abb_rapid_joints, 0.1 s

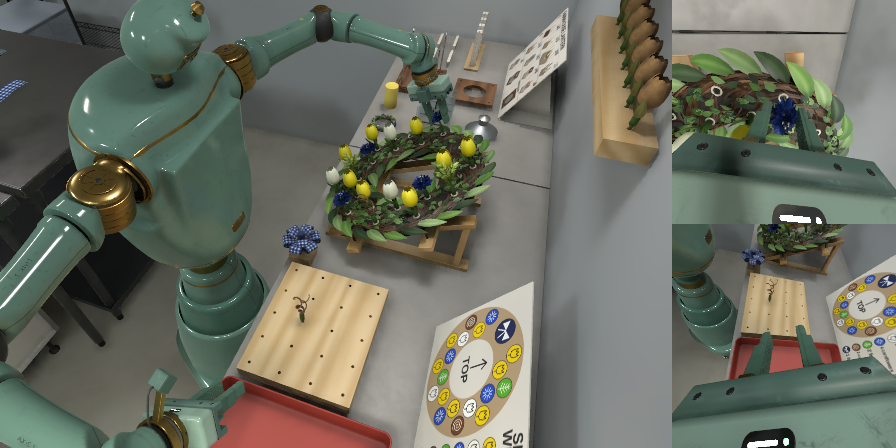R joints 80 91 -79 87 -65 101 -150, 390 -437 254, 13 81 -57, 91 13 39, 34. L joints 102 71 -97 87 109 -76 -67, 556 469 210, 42 -4 -90, 87 -24 42, 34. Torso joints 367. Base. Camera 661 -641 971, -24 62 -75, 94 34 -1
T_ROB_R: MoveAbsJ [80.5,91.1,-78.5,86.8,-65.2,101.0,-149.9], vmax, fine, tool0;
T_ROB_R: g_MoveTo 33.5;
T_ROB_L: MoveAbsJ [102.1,71.1,-97.3,86.8,108.8,-75.8,-66.5], vmax, fine, tool0;
T_ROB_L: g_MoveTo 33.6;
Set_torso [366.9];
Set_base [0.0,0.0,0.0];

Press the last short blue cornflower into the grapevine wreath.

T_ROB_R: MoveAbsJ [80.5,91.0,-78.5,86.7,-65.3,101.0,-149.7], vmax, fine, tool0;
T_ROB_L: MoveAbsJ [101.1,70.3,-97.5,85.6,108.4,-74.5,-67.3], vmax, fine, tool0;
T_ROB_L: g_MoveTo 31.4;
Set_base [0.1,0.0,0.0];
